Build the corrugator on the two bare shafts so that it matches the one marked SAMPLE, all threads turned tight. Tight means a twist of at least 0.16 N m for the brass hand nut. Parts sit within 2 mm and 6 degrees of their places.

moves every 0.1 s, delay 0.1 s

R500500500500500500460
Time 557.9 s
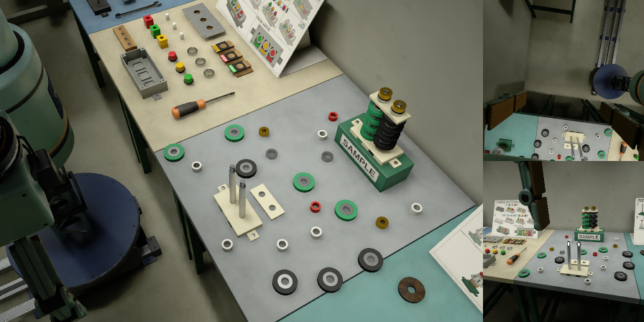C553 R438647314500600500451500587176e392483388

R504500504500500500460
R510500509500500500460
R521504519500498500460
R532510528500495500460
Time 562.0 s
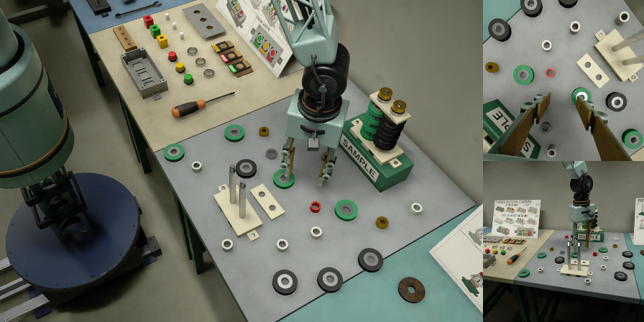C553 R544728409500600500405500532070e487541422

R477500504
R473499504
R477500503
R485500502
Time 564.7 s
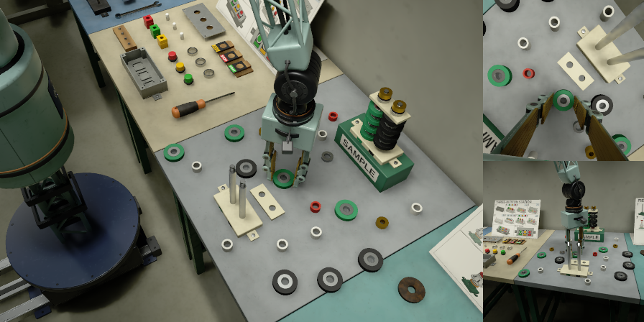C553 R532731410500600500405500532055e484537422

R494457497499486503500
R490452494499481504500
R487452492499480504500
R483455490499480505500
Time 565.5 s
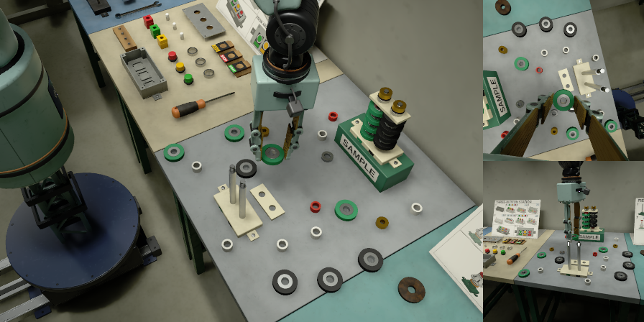C553 R520696404495600496402495483055e462510423

R465473480500480506500
R464486479500481506500
R466498481500484505500
R476508486499490504500
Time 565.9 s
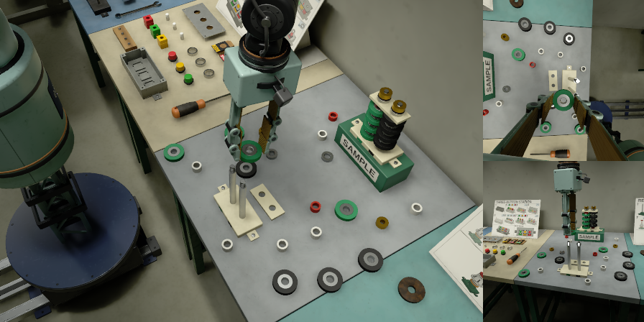C553 R506687396491599495410490457055e452503419

R487510493
R495508498499499502500
hold
hold
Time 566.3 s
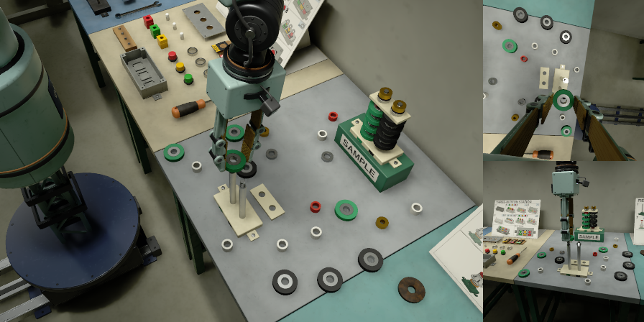C553 R501690393489599494414487452055e454504418

hold
hold
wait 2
R500508498
R500515498
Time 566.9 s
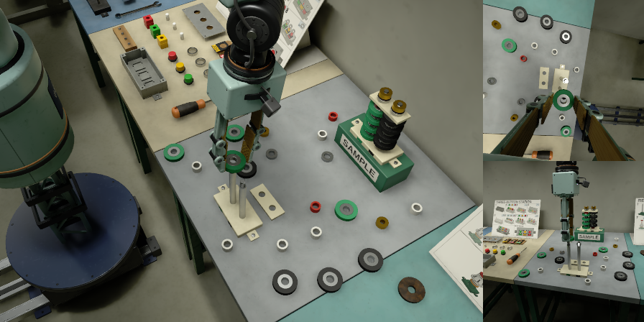C553 R501690393489599494413487452055e454505418

R501516498
R500511500
R500506500
R500504499
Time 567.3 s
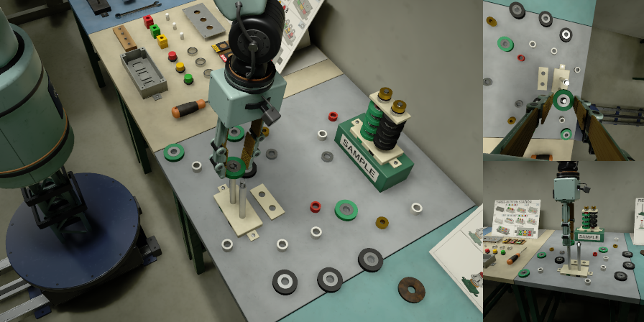C553 R501696393488599494413487452055e458508416

R498501499
R497502498
R497502499502500497500
R497503499503500494500
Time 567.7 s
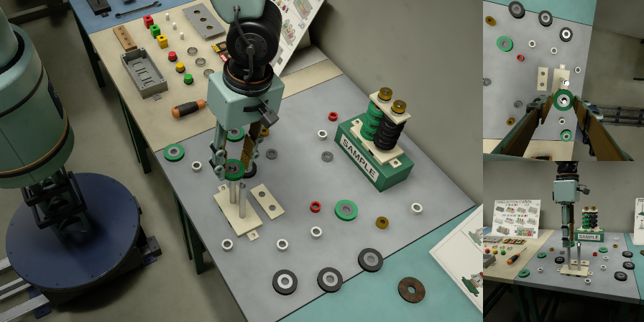C553 R500697392489599494413488451055e457508415

R498508499504500493500
R499516499504500493500
R499528499503500496500
R500537499
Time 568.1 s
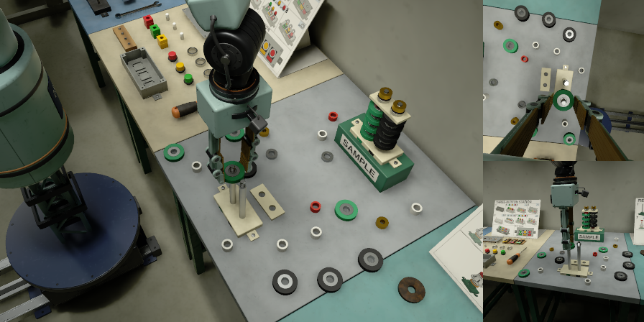C553 R500702392499600499413499451055e457510410

R500545499
R500549500500500500500
R500544500
R500535500
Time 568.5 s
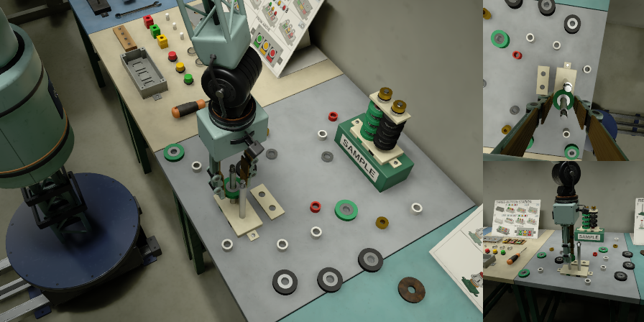C553 R500720392499600500413499451055e469525405

R500524500
R500515500500500499514
R500507500
hold
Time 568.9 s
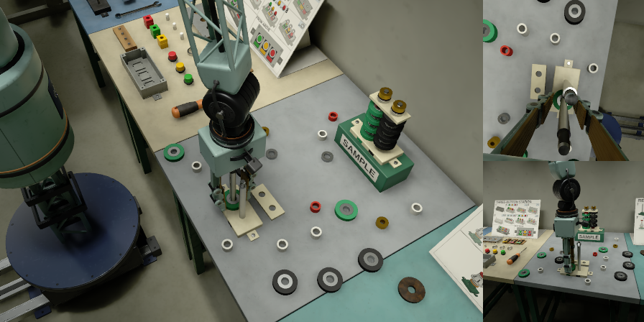C553 R500729392500600500413500451061e473530403

hold
hold
hold
R500491500
R500479500500500500471
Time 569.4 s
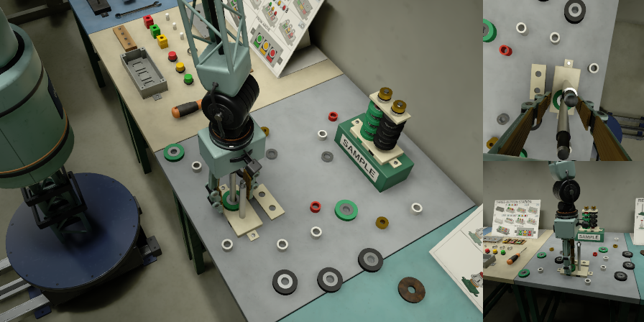C553 R500729392500600500413500451069e473530403

R499462500
R500451500
R500445500
R500443500
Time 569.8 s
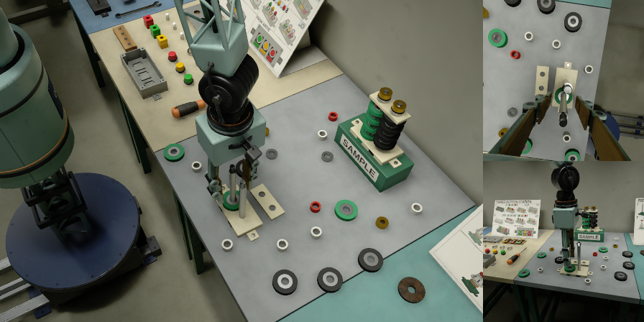C553 R500713392501600500413501451052e461515408

R500444500
R502445500
R511453500
R523464499
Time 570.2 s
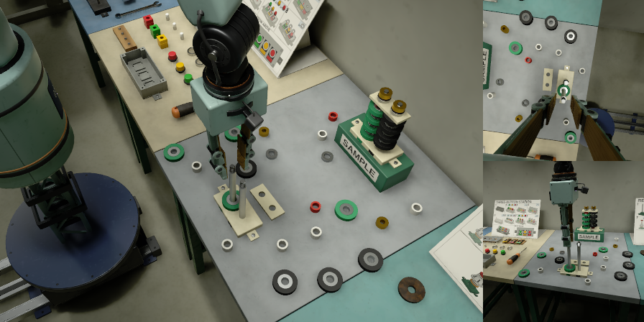C553 R500690392501600500413501451040e447500414

R539483498
R549499498
R554515498
R553524499
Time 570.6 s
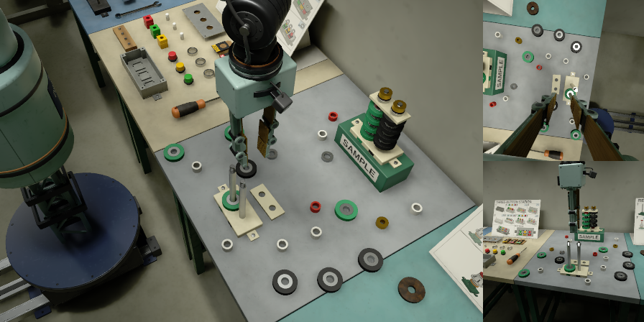C553 R516684391500600500413500451040e454505415

R550532499
R547537499
R542541499
R538544498
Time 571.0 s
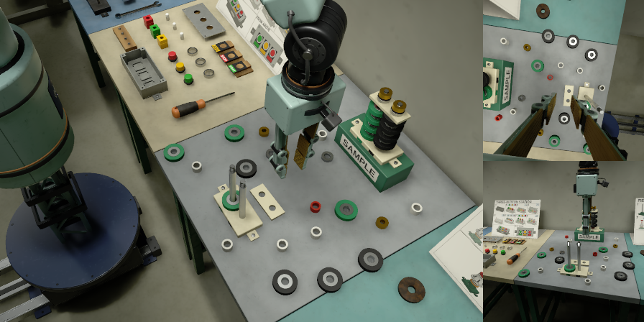C553 R536697390498600501413498451040e470522413

R533548499
R528550499
R519548500
R512543500
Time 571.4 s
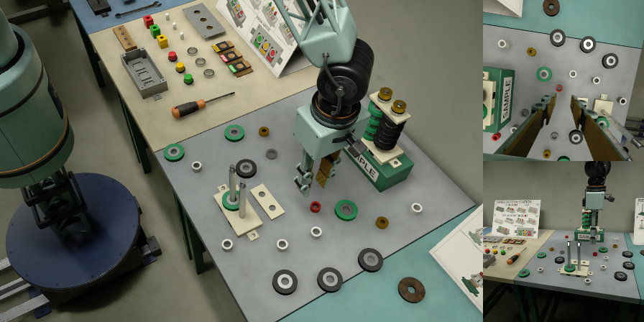C553 R548716390498600501413498451040e483540411

R506531501
R502520501
R500509500
R500503500
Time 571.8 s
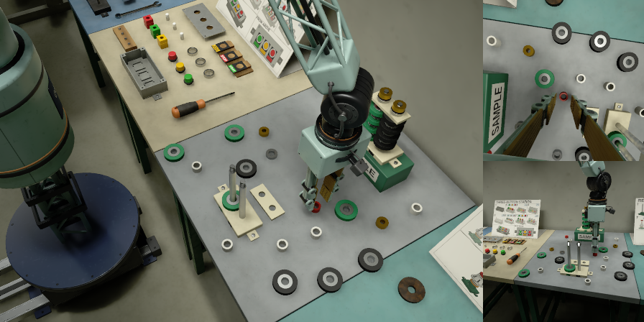C553 R551727390499600500413499451040e487546410

hold
hold
R501507499
R501514497
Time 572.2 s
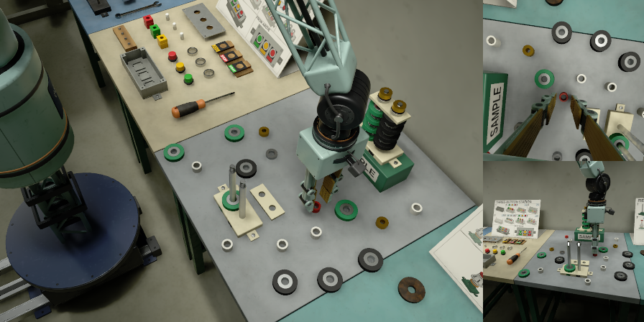C553 R551728390500600500413500451040e487546410

R501517497
R500514499
R500507500
hold
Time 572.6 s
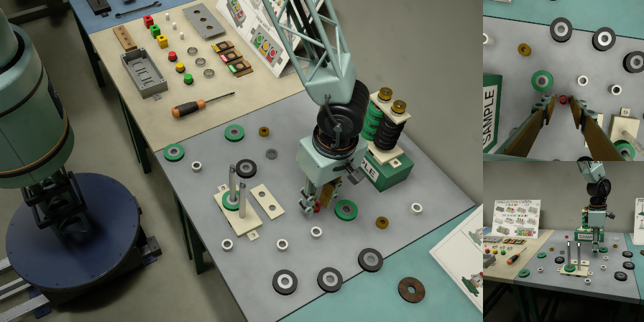C553 R551734389500600500413500451040e489551409

hold
R499500500500500500476
hold
hold
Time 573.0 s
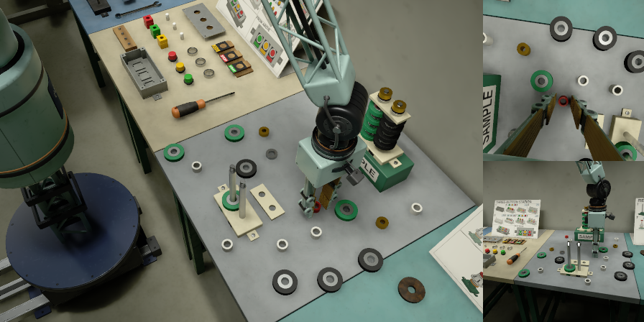C553 R551734389500600500413500451036e489551409

hold
hold
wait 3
R500492500
R499482500
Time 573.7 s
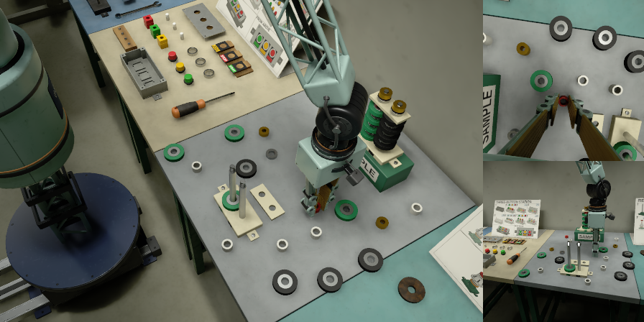C553 R551734389500600500413500451025e489550409

R494467499499500501500
R487457498499500502500
R479453497499500504500
R472454496499500505500
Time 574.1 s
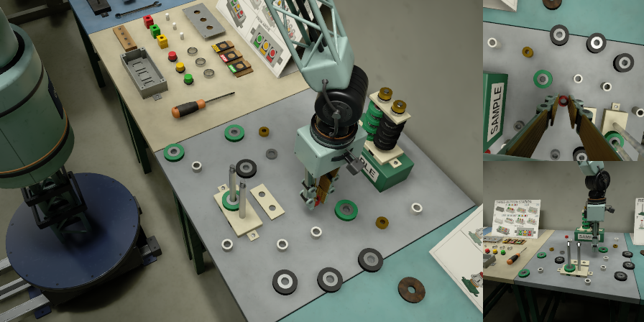C553 R547720388500600499413499451025e481537411

R468458495498500505500
R464460494498500505500
R461463493498500505500
R458466493499500506500
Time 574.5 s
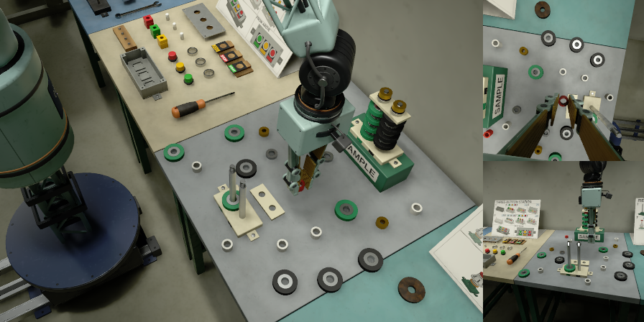C553 R534702387497600496413495451025e469521413

R455470493499500506500
R455474493499500506500
R458482493498501505500
R463490494499501505500
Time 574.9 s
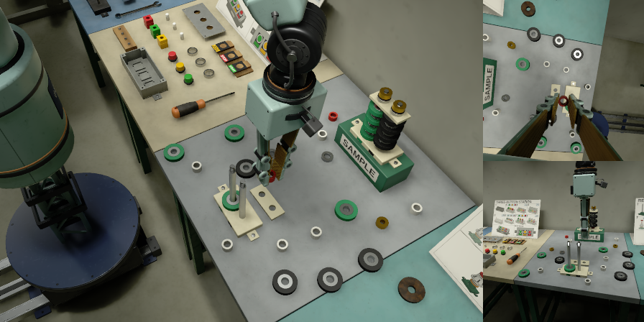C553 R516691384492600495413491451025e457509413

R474500496499500504500
R486505497
R494505499
hold
